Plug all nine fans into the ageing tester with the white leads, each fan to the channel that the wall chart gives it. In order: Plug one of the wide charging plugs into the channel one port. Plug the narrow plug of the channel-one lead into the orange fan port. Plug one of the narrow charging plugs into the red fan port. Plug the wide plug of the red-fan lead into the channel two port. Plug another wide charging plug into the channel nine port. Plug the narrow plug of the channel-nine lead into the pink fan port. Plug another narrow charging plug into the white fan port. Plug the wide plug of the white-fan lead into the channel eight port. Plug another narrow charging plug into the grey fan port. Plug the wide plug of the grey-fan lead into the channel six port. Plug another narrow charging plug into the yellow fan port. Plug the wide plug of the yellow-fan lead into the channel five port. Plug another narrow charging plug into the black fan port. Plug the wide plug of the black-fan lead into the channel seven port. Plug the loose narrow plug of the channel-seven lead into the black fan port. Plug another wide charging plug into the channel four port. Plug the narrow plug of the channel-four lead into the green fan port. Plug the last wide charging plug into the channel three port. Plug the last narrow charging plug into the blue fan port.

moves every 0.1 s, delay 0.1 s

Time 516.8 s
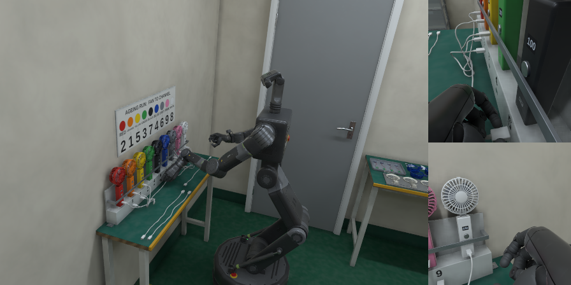C522 R509716767426567490458466584012t517528606i517566608m506543574r490540566l479539559e618685796 L436748684442580514525501597006t515468607i518439609m507455562r490456555l478458550e519701642

Lt501505500i499494499m500501504r500500503l500500503
Lt502502500i500495499m500502507r500502506l501503504
Li500498499m500502508r500503507l501502504
Lm500500507r500501504l501502505
L503498498500501500500m500499505r500500502
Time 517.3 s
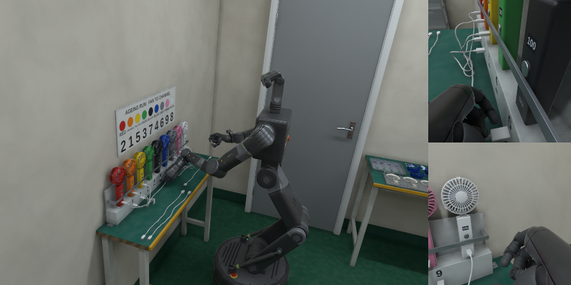C522 R509716767426567490458466584012t517528606i517566608m506543574r490540566l479539559e618685796 L436749684442580514525501597012t517473607i517433608m507457569r490458561l478460554e519701642

L509495496500502500500r500500502l500501504
L516492493500504500500m500500502r500500502
L523489491501505500500r500500502
L525488490501508499500l501500501
L525487490500512498500r500501501
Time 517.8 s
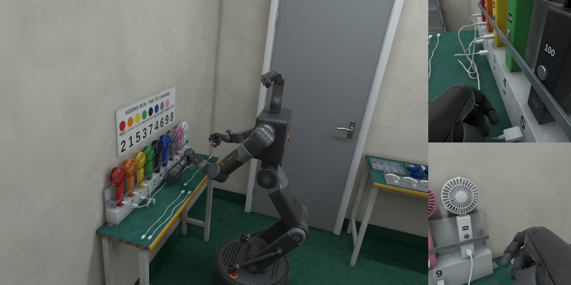C522 R509716767426567490458466584012t517528606i517566608m506543574r490540566l479539559e618685796 L441746682443580517530501595012t517472607i517434608m507457574r490458564l478461559e522706634

L523487490499516498500r500501501e505507461
L523487490499518498500
R499499498500501500500 L523486489498519497500
R497501496499503499500 L522484486498519497500
R494503493497507499500 L520482482498518501500
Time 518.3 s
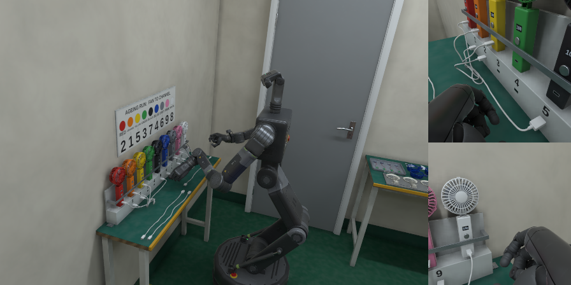C522 R509716767426567490458466584012t517528606i517566608m506543574r490540566l479539559e618685796 L454739678452583530554501584012t517472607i517434608m507457574r490459566l479461559e525710615

R491505489495511498500 L517481477499517507500
R488507485494515497500 L516480474499516511500e509489446
R486508483493517496500 L514479470499515513500e510483444
R485509482493518496500 L512478469498514513500e512478444
R485509483493518495500 L512477468498514513500e514473444
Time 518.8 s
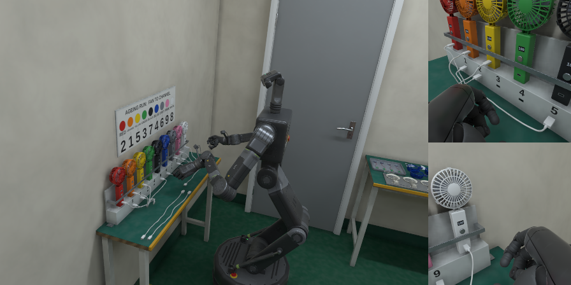C522 R505719762427569499475475594012t517528606i517566608m506543574r490540566l479539559e608699786 L463730667453578541575511565012t517472607i517434608m507457574r490459566l479461559e529705590

R485509483492518496500 L512477469499514513500e515468446
R485509483492518496500 L512478470499514513500e515463448
R485509483493518496500 L509480475499512511500
R485508484493518496500 L507486483499508508500
R485509485492518496500 L504492490500505505500
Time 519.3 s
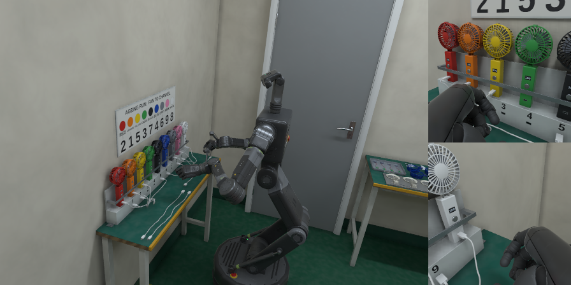C522 R497724754434574511505489599012t517528606i517566608m506543574r490540566l479539559e590712767 L469718652448569550584531545012t517472607i517434608m507457574r490459566l479461559e536689564

R486508486492517496500e468503466
R488507488494514497500 L500498500
R492504491496510498500
R496503495497506498500
hold
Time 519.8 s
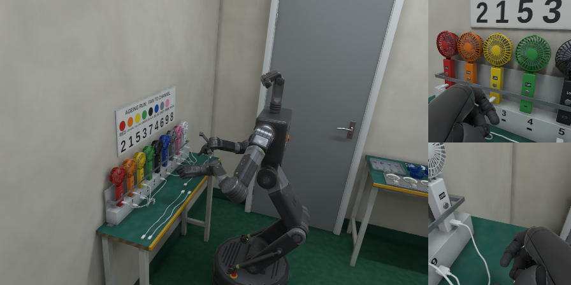C522 R491729747443580519531500595012t517528606i517566608m506543574r490540566l479539559e575714750 L469716649447566553584534541012t517472607i517434608m507457574r490459566l479461559e538685560

hold
hold
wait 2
L500499502
hold
hold
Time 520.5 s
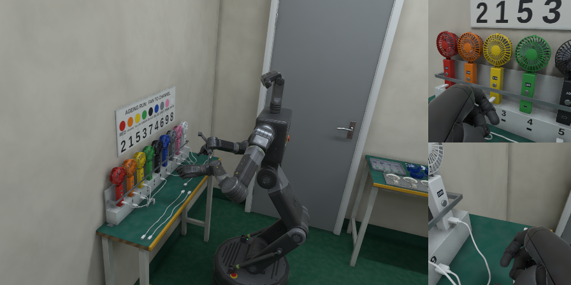C522 R491729746444581519532500595012t517528606i517566608m506543574r490540566l479539559e574714750 L469716650447566553584534541012t517472607i517434608m507457574r490459566l479461559e538685560

hold
L501499501 B500501500
B500505500
B500510500
L500500499 B500516500
B500522500
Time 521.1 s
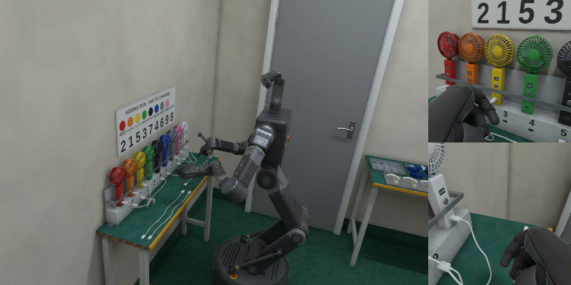C522 R490729744444581519532500595012t517528606i517566608m506543574r490540566l479539559e574714748 L469716648447566553584534541012t517472607i517434608m507457574r490459566l479461559e537685558

B500528500
B500533500
B500538500
B500542500
B500546500
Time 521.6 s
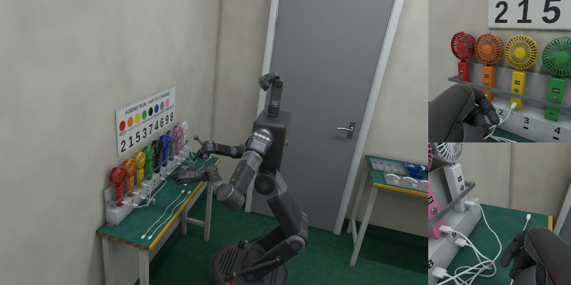C522 R484729727444581519532500595012t517528606i517566608m506543574r490540566l479539559e569714733 L463716631447566553584534541012t517472607i517434608m507457574r490459566l479461559e532685543

B500550500
B500553500
B501556500
B501559500
B500561500
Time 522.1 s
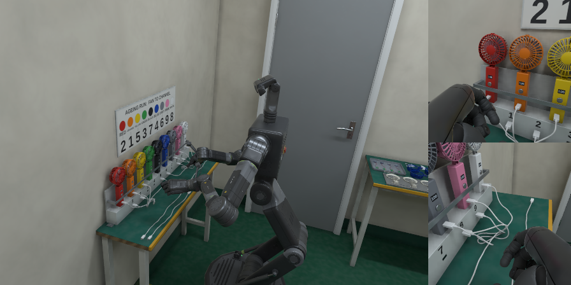C522 R475729700444581519532500595012t517528606i517566608m506543574r490540566l479539559e559714706 L454716603447566553584534541012t517472607i517434608m507457574r490459566l479461559e523685516

B500562500
B500563500
B500564500
B500565500
B500563500
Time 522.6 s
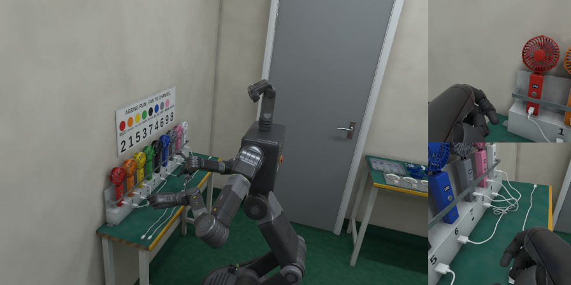C522 R464729667444581519532500595012t517528606i517566608m506543574r490540566l479539559e548714674 L443716571447566553584534541012t517472607i517434608m507457574r490459566l479461559e512685484

B500561500
B500560500
B500558500
B500555500
B500552500
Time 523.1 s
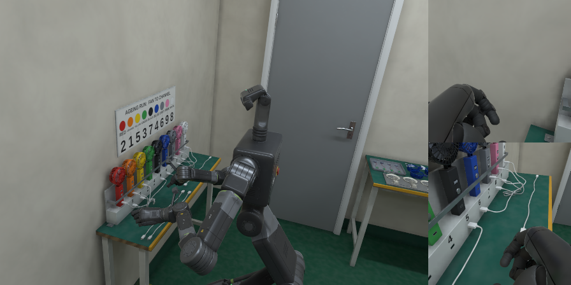C522 R453729636444581519532500595012t517528606i517566608m506543574r490540566l479539559e538714642 L432716539447566553584534541012t517472607i517434608m507457574r490459566l479461559e501685452

B500549500
B500544501
B500540501
B501535500
B501530499
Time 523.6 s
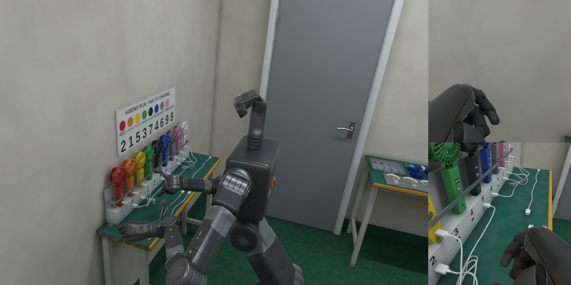C522 R445729612444581519532500595012t517528606i517566608m506543574r490540566l479539559e529714618 L424716516447566553584534542012t517472607i517434608m507457574r490459566l479461559e493685428

R500500502 B500525500
B500519500
B500513500
B500507500
hold
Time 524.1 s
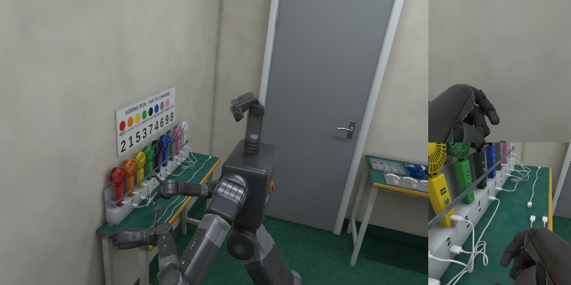C522 R441729602444581519532500595012t517528606i517566608m506543574r490540566l479539559e525714606 L420716505447566553584534542012t517472607i517434608m507457574r490459566l479461559e489685416

hold
hold
hold
hold
hold
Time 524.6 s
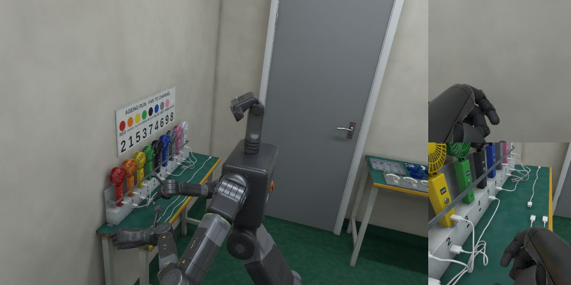C522 R441729602444581519532500595012t517528606i517566608m506543574r490540566l479539559e525714606 L420716506447566553584534542012t517472607i517434608m507457574r490459566l479461559e489685416

hold
hold
R494504502
R487509502
R475516503
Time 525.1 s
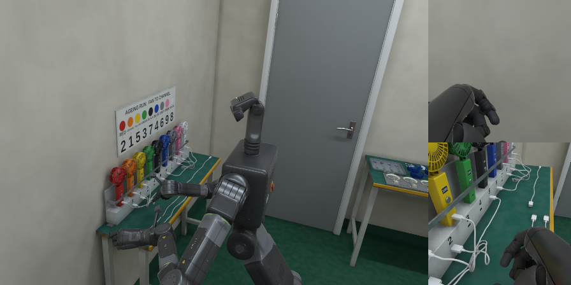C522 R440730603444581519532500595012t517528606i517566608m506543574r490540566l479539559e525714605 L420716506447566553584534542012t517472607i517434608m507457574r490459566l479461559e489685416

R468520503
R471518503
R480513503
R490506503
R497501501500500501500
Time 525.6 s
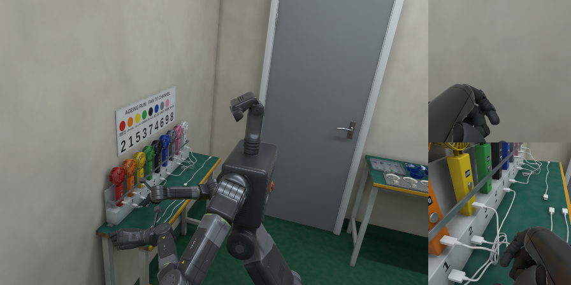C522 R427739604444581519532500595012t517528606i517566608m506543574r490540566l479539559e518711600 L420716505447566553584534542012t517472607i517434608m507457574r490459566l479461559e489685416

hold
hold
hold
R495503503
R488507505
